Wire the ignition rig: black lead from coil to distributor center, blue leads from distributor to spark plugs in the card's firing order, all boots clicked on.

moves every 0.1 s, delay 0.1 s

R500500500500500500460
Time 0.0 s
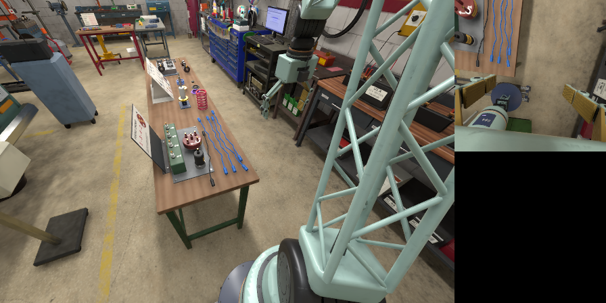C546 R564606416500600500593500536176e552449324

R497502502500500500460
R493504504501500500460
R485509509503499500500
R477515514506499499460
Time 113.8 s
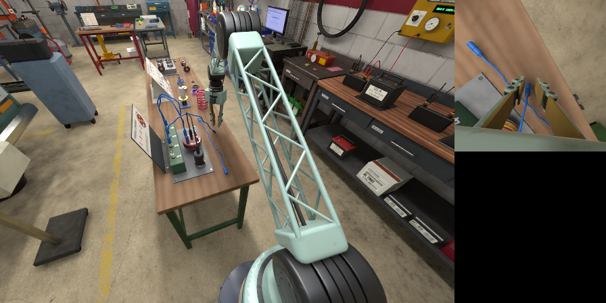C546 R481678493497600491594499465030e508530404

R498503496
hold
hold
hold
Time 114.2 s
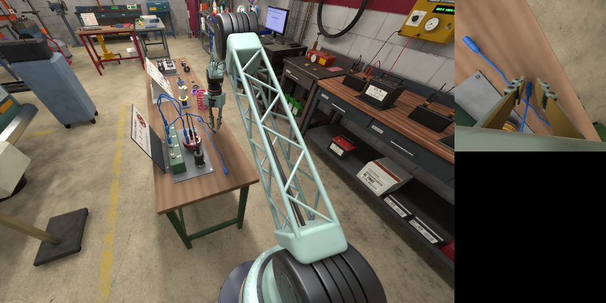C546 R479680491498600492594499465030e506530404

R499502497501500500500
R497504493502500500500
R495507488503500500500
R494509486
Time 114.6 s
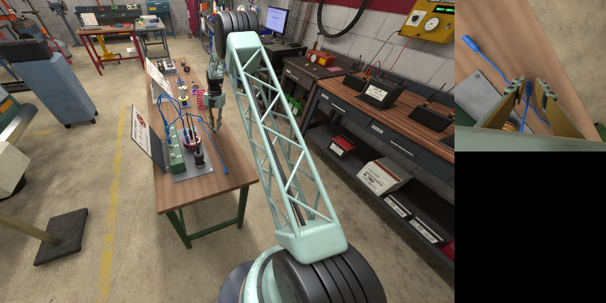C546 R479681490497600493593500465030e506528403

R495509488
R497505494
R499502497
hold
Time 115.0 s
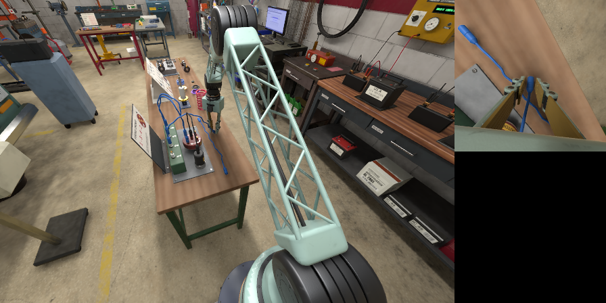C546 R477684485498600495593500465030e504526401

R500500500500500500470
hold
hold
hold
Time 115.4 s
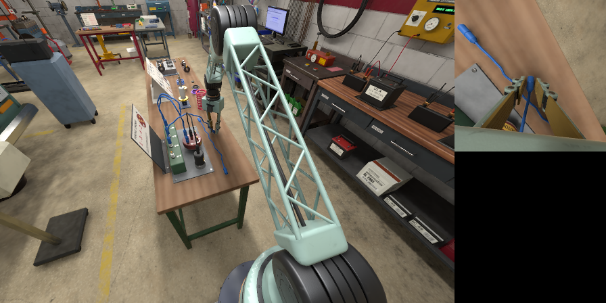C546 R477684485498600495593500465026e504526401

hold
hold
hold
hold
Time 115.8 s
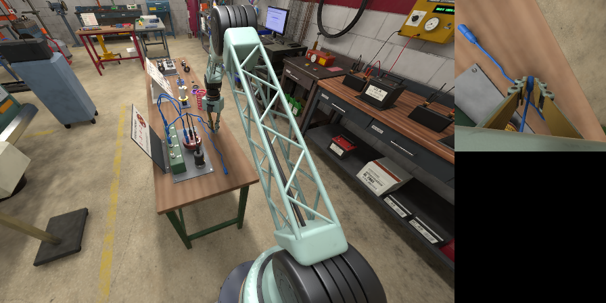C546 R477684485498600495593500465018e504526401

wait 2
R500494500
R500487499499500500500
R498475496495499501500
R496466492490498503500
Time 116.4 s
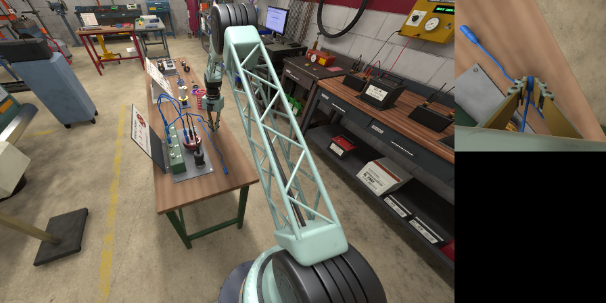C546 R477683485498600495593501465018e504524400

R493456485484497505500
R489452480481497506500
R481454475479497507500
R473460472478497507500
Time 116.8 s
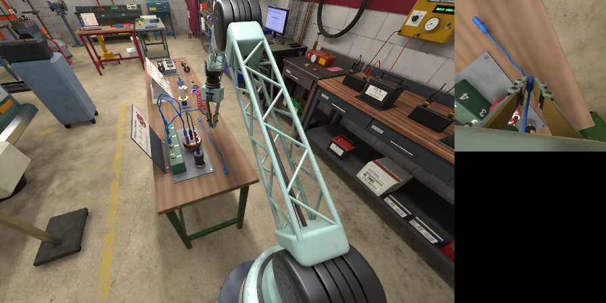C546 R474665480493597479595500468018e507522400

R464473471477496507500
R457484471477496507500
R456496474479497506500
R462503478482498506500
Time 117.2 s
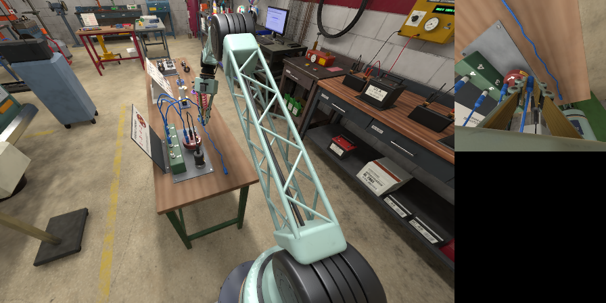C546 R463653470487589457596500472018e502532404

R474508486486499505500
R486511492491499504500
R495508496495500503500
hold
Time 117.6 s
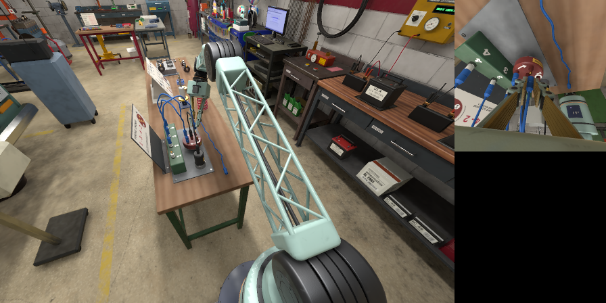C546 R450654462485577438597499476018e497550409

hold
hold
hold
hold
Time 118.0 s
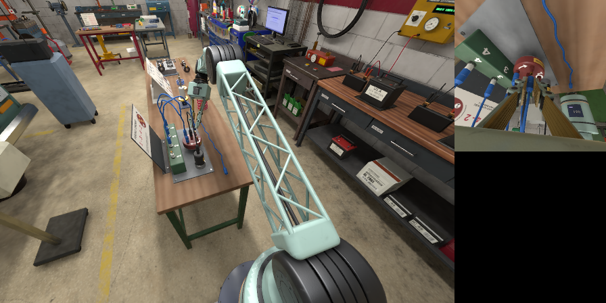C546 R450655462483575437597501475018e497551410

R499500500
hold
hold
hold
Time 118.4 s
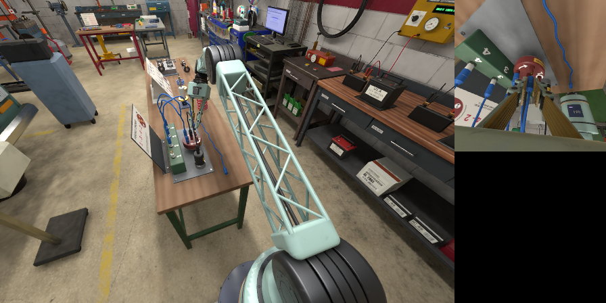C546 R449655462483576437597501475018e497552410

R500504500
R500508500
R500511500
R500511500
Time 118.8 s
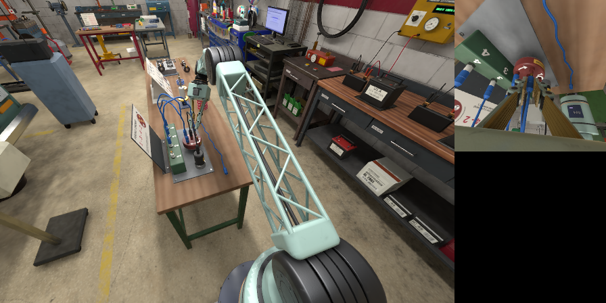C546 R449657462483575437597501475018e497552410

R500511500
R500513500
R500512500501501500500
R500511500
